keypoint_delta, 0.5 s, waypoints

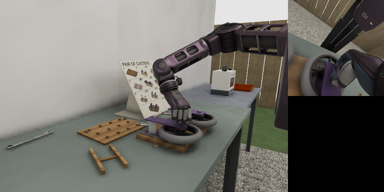R 125 231 635, 0 100 1, 52 0 -85, 6, tips 14 24 91, 15 49 92, 5 36 62, -8 34 55, -17 33 50. Base. Camera 307, 0 21 98, 100 -1 0

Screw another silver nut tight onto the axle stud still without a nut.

R498500501514501497489501501t501505498i501494497m500500498r500500498l499500499 B500500500
